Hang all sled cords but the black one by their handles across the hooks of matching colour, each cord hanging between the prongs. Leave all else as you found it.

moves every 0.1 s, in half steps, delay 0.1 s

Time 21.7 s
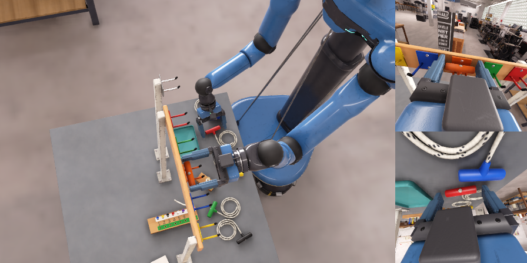C570 R548948413524582448591501543093e597890492 L512783322403504475475501597075e602850361

hold
hold
hold
hold
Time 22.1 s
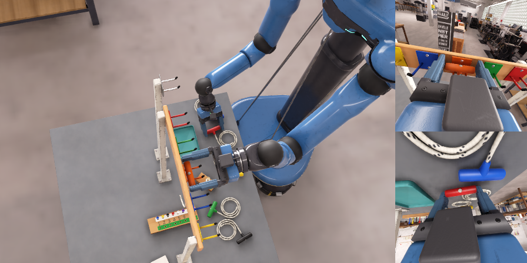C570 R548948413524582448591501543069e597890492 L512783322403504475475501597075e602850361

hold
hold
hold
R500482500498498501500 L519498506498500501500
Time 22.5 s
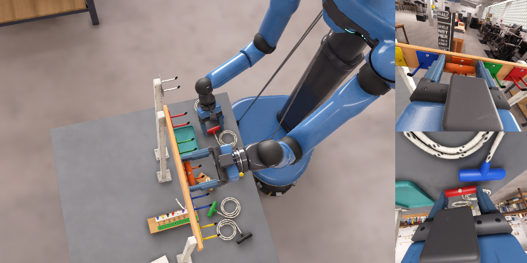C570 R548948413524582448591501543069e597890492 L512783322403504475475501597075e602850361

R500464500497494504500 L541496511496500500500
R503444501497490508500 L566492517495500498500
R504426498496486511500 L587492522498500496519
R505406493493480517500 L602500526510496493500
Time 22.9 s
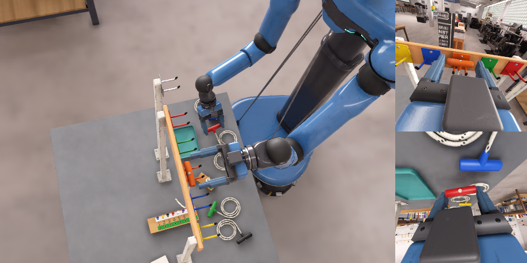C570 R548941413523582448589504546069e598890493 L520782324403503475475503597075e604852361

R504394489487474524500 L606514526522490491500
R502396486485472529500 L586538520532488493500
R499404480484472535500 L561558515539486494500
R497410477485474537500 L538572508542486495500
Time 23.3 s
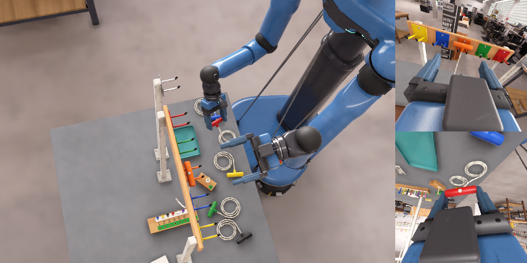C570 R549919411518581445577523560069e598890493 L541786329405512470469491595094e610857359

R496416473485476538500 L523576506542484495500
R492418470486476540500 L518578505541482498500
R490418467486478540500 L519576506539482499500
R491418464487480542500 L521576506539482499500
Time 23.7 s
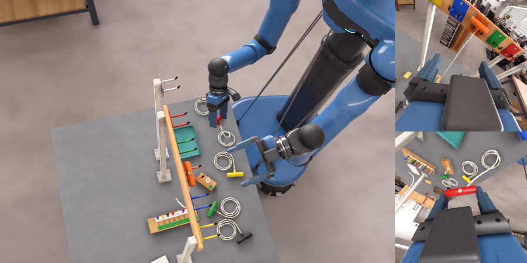C570 R548900406506578438553550568069e596890491 L548802331410524464458463583094e616865365

R490418461488480544500 L521576506539480499500
R487418460491482545500 L520578504540478500500
R486416458491484545500 L521576506538478501500
R486416458491486545500 L519576506536478500500
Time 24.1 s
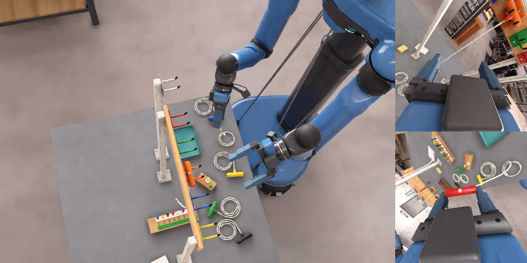C570 R545882397491572432523568569069e592889485 L552819332416536460447441561094e622873373

R486414458492490546500 L519578506536478500500
R488412461494492547500 L521578507536476500500
R490410465495494549500 L523578506536474500500
R490406471497496548500 L521580507536474500500
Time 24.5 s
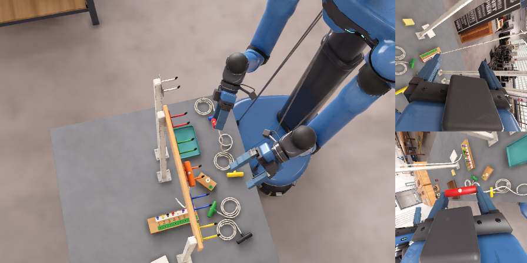C570 R542863388473562427491574566069e587886475 L557836334422547458439428532094e630880381

R492402475500500549500 L522580509534472501500
R496394482503504547500 L522582509532472502500
R499386489507508546500 L522584509531472500500
R501378497511514541500 L522584509527476500500
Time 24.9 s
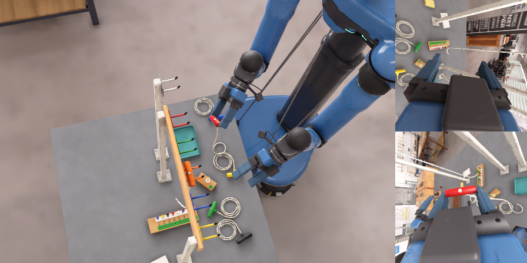C570 R540841383453548426464566566069e585882462 L561854335431557456437423499094e640885390

R502374504516520537500 L522580509520482499500
R500374504519526529500 L519564506512490501500
R496378502522532523500 L513542505
R488392493528532517500 L505520502500498500500
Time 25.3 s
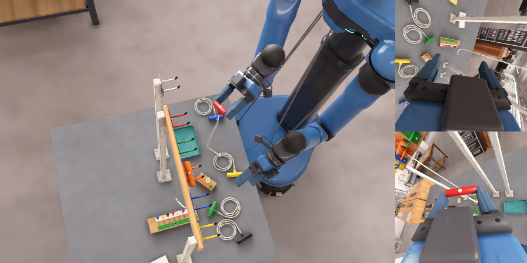C570 R540814383431540439458547578069e586868438 L566871337437564456439424478094e650889397

R480404483533530517500 L500506500
R471418468537524515500
R464430458536518514500
R461442452530510512500
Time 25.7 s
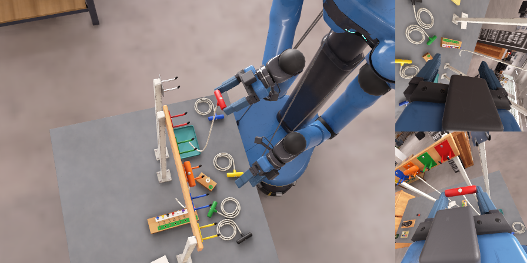C570 R536793379416542466473521594069e589846418 L567874337437564455439424477094e652889399

R465456452522502509500 L501498502
R473472462513498505500
R481484474506496504500
R489492487
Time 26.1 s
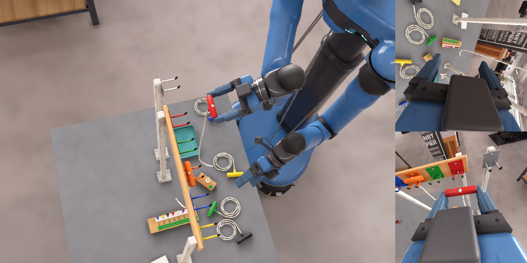C570 R529783369412541478476502597069e586832412 L567874337437564455439424478094e652889399

R496498495
R499500498500500500500
hold
hold
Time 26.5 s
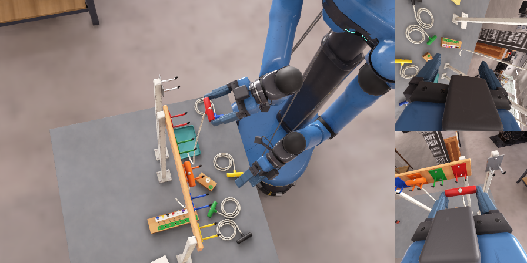C570 R527782367411541477475500597069e585831412 L567874337437564455439424478094e652889399

hold
R501500502
hold
hold
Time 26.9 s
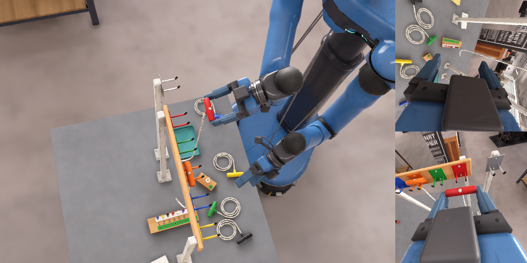C570 R528782367412541477475500597069e585831412 L567874337437564456439424478094e652889399

hold
hold
hold
hold
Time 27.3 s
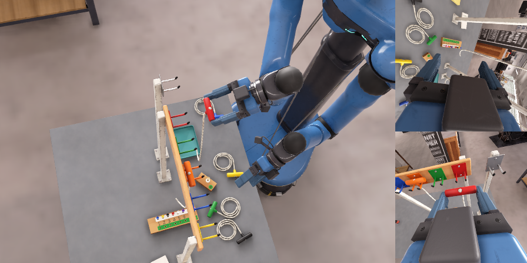C570 R528782367412541477475500597069e585831412 L567874337437564455439424478094e652889399

hold
hold
hold
hold
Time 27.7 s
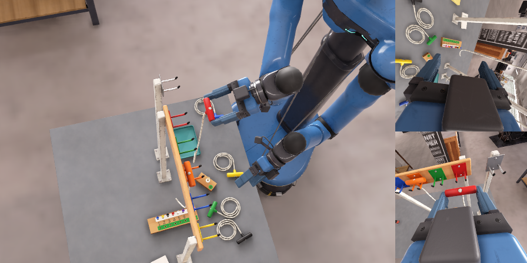C570 R528782367412541477475500597069e585831412 L567874337437564455439424478094e652889399

hold
hold
hold
hold
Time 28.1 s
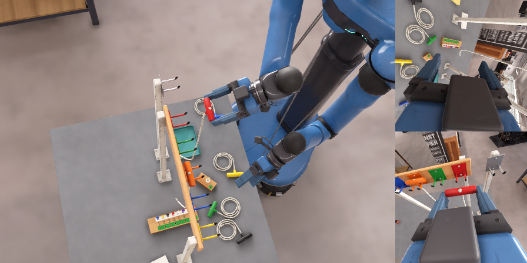C570 R528782367412541477475500597069e585831412 L567874337437564456439424478094e652889399

hold
hold
R488500499
R475500494497500499500
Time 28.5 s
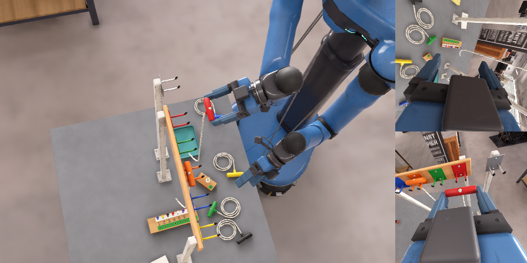C570 R528782367412541477475500597069e585831412 L567874337437564455439424478094e652889399

R460502491495502498500
R451502491493502499500
R443502488
R441502489
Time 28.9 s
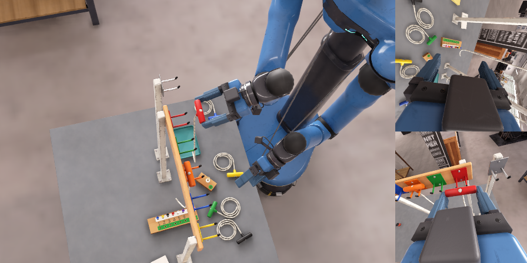C570 R520783365412541477477504597069e580830413 L567874337437564455439424478094e652889399

R448502490503498501500
R460506491
R471512494503498501500
R479518497504498503500
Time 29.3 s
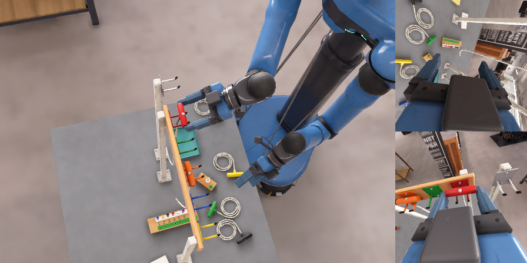C570 R508784363412541477476503597069e573829414 L566874337437564455439424478094e652889399

R485520496504498503500
R489520496503500501510
R494512501502500499506
hold
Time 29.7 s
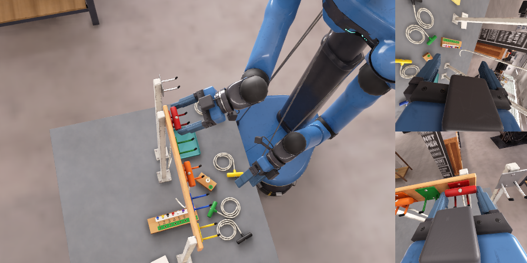C570 R504788362411540477475500597069e571831416 L567874337437564456439424478094e652889399

hold
hold
hold
hold
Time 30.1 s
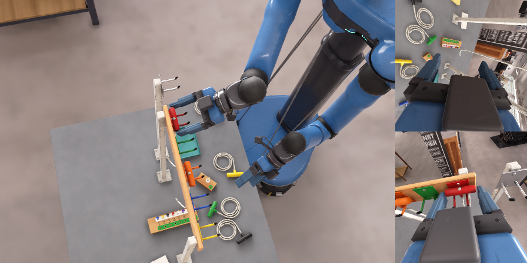C570 R504788362412541477475500597075e571832416 L567874337437564455439424478094e652889399

hold
hold
hold
hold
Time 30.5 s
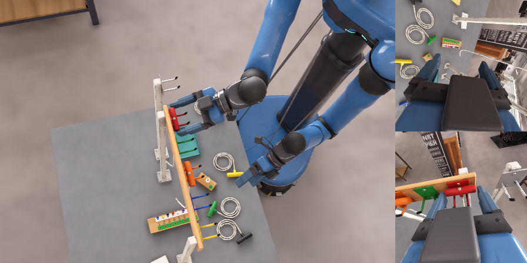C570 R504788362412541477475500597075e571832416 L567874337437564456439424478094e652889399

R515496504
R533496508497502499500
R556494515495502498500
R572492520492502497519 L501502502
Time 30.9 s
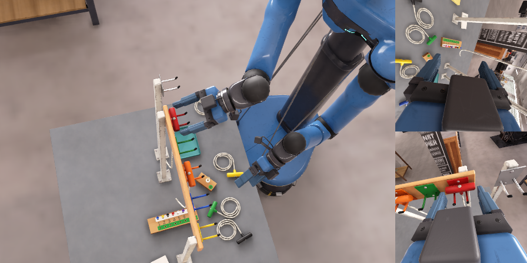C570 R507788363412541477475501597075e573832416 L566874337437564455439424478094e652889399

R585500532488502495500 L503510510499502498500
R586514543486500494500 L502520521496502495500
R556542555487496491500 L502530532490502489500
R520568564488492490500 L501538539485500483500
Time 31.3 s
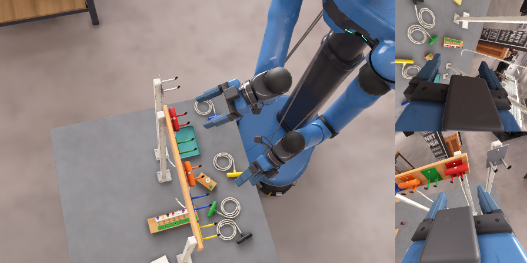C570 R525789369413541474476510596082e583838415 L567877339438564455437425479094e654889401

R489582563489490492500 L501542544482500478500
R472588561493488495500 L500544545482500473500
R468588558496486497500 L500546545482500469500
R470586557497484499500 L502548546486498467500
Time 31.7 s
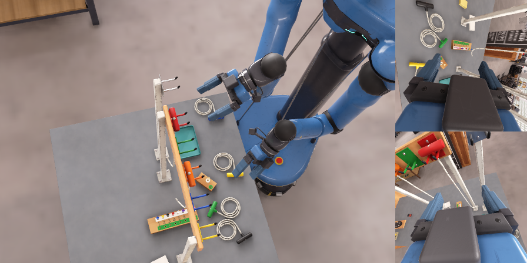C570 R525805383418544464469519593094e580855427 L567885349449568447426434488094e659890405

R472584556499486498500 L505548547488498466500
R473584558503488496500 L504550549490500467500
R473586558504490494500 L503554552494500465500
R471588559505494488500 L502560550496498464500
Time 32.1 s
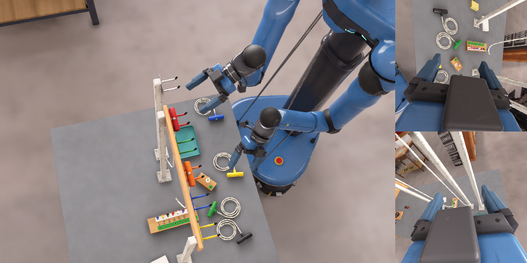C570 R518824395423545455459520589094e577872447 L568896359467573440411454493094e657890406

R469590560509496482500 L503566547500496464500
R468592558511498477500 L503574543503496465500
R470588557513502471500 L503580534507498465500
R472584556515502468500 L504586522509498469500
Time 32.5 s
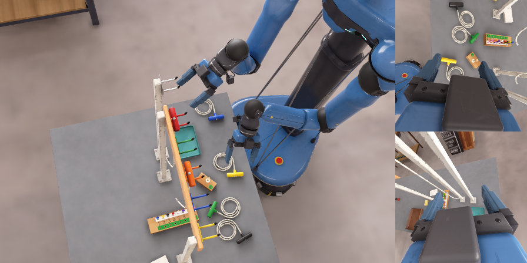C570 R512844408431556455458520589094e576881465 L568911369489578438402480491094e651889406

R473582553516504465500 L505582506508498476500
R475578550515504466500 L505568496506500486500
R477570545509504473500 L502550490505502493500
R480560541505506482500 L500532491
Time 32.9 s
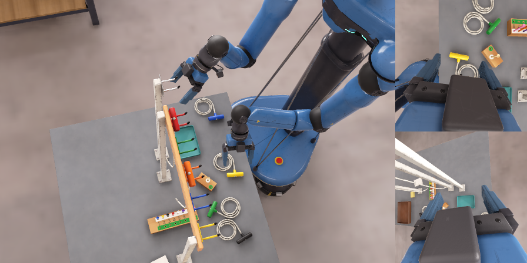C570 R506862420447576463465520592094e573882472 L569928371505582442401499490094e646888406

R487544533502506490500 L502514495502502499500
R491528522 L502504499500502500500
R496514511502502499500
hold
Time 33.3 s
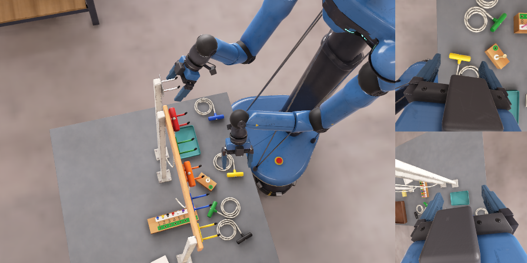C570 R502873427453582467470521593094e574884477 L569933370505582443400500491094e646888406

R499500498500500500500
hold
hold
L502508495
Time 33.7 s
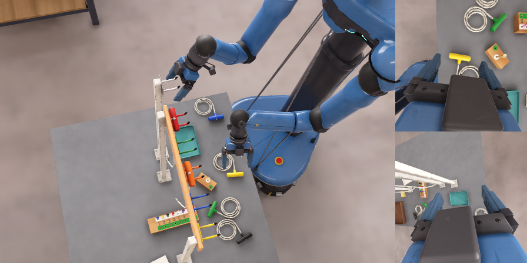C570 R502873427453582467471520593094e574884477 L569933370505582443400500491094e646888406

R503498501 L503522487
L502536481498498501500
L502544477499496503500
L503544479
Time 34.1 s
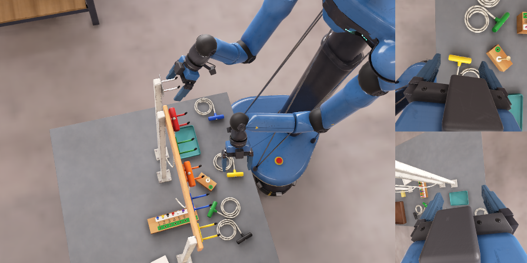C570 R502873428453582467471521593094e574884477 L570938368505582443400500491094e646888406

L502538481500502500500
L500530487
L502522490499502498500
L502510495
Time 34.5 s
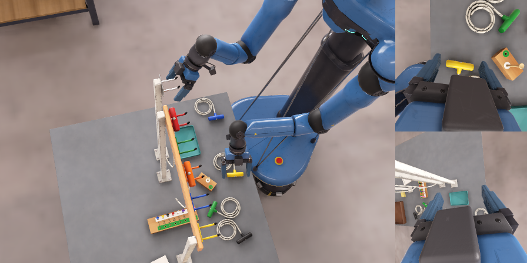C570 R502873427453582467471520593094e574884477 L570946363505582443400500491094e646888405

L499502498
hold
L500500500500500500464
hold
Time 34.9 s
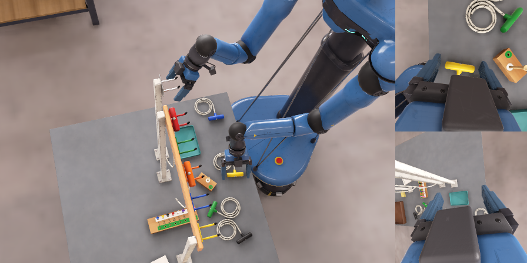C570 R502873427453582467471520593094e574884477 L570948363505582443400500491094e646888405

hold
hold
hold
hold
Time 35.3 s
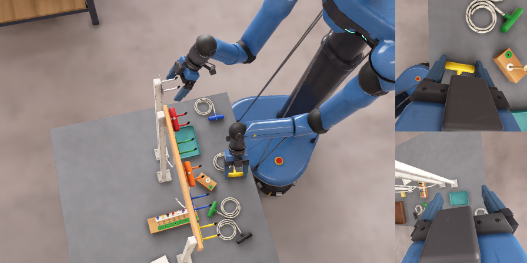C570 R502873427453582467471520593094e574884477 L570948363506582442400500491069e646888405

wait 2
L500484500
L498466501
L497450499500502500500
L496434495498504501500
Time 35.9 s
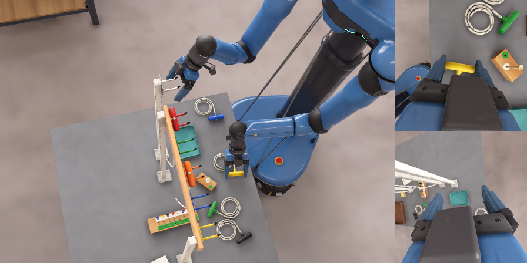C570 R502873427453582467471520593094e574884477 L570944363505582443400500491069e646888405

L493416490499508503500
L492404484497512504500
L491398478495516504500
L491394473494520505500
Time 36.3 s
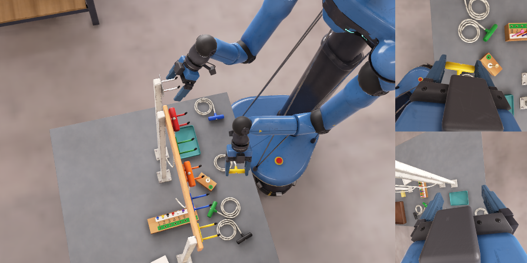C570 R502873427453582467471521593094e574884477 L568927361500581442400498498069e647889405

L495392471492522506500
L497392470492522506500
L498392470492522506500
L498392470490520507500
